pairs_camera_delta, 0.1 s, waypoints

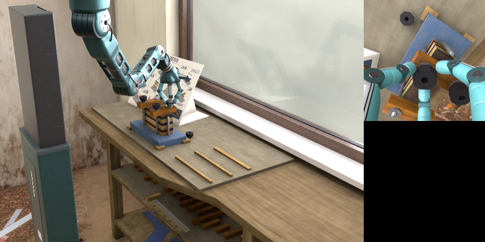R -52 -90 2191, 0 93 37, -84 21 -51, 35, tips 0 -23 153, 24 14 152, -23 13 153. Base. Camera 926, 0 -93 -37

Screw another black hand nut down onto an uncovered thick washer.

position x=-1 y=+1 z=+0 rotation rx=+0.0 ry=-2.4 rz=-1.1 grip=-21 thumb thumb_x=+0 thumb_y=+10 thumb_z=-5 index index_x=-13 index_y=-7 index_z=-6 middle middle_x=+14 middle_y=-8 middle_z=-7 | base forward=+0 left=+0 turn_left=+0.0
